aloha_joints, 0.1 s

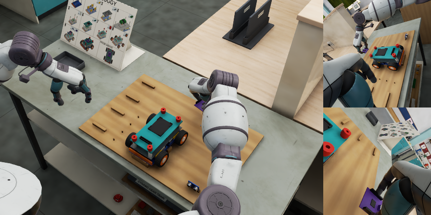R joints 129 23 -76 58 98 -61 -55, 1032 -44 857, 34 -4 -94, 18 98 2, 31, tips 21 20 153, 23 88 155, 9 55 79. L joints 125 69 -54 121 99 -81 9, 637 258 992, 0 1 -100, -71 71 1, 48, tips 22 -11 153, 21 -104 155, 8 -55 93. Torso joints 199. Base. Camera 111 -545 1905, 54 42 -72, 61 -79 0
[2.179, 1.208, -0.944, 2.108, 1.727, -1.416, 0.149, 0.40, 0.022, -0.011, 0.153, 0.021, -0.104, 0.155, 0.008, -0.055, 0.093, 2.247, 0.398, -1.334, 1.005, 1.717, -1.062, -0.963, 0.26, 0.021, 0.020, 0.153, 0.023, 0.088, 0.155, 0.009, 0.055, 0.079, 0.199, 0.000, 0.000, 0.000]

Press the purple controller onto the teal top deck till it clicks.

[2.180, 1.208, -0.943, 2.109, 1.728, -1.417, 0.150, 0.40, 0.022, -0.011, 0.153, 0.021, -0.104, 0.155, 0.008, -0.054, 0.093, 2.288, 0.394, -1.328, 0.998, 1.732, -1.102, -0.954, 0.14, 0.022, 0.036, 0.151, 0.024, 0.074, 0.152, 0.009, 0.055, 0.079, 0.198, 0.000, 0.000, 0.000]
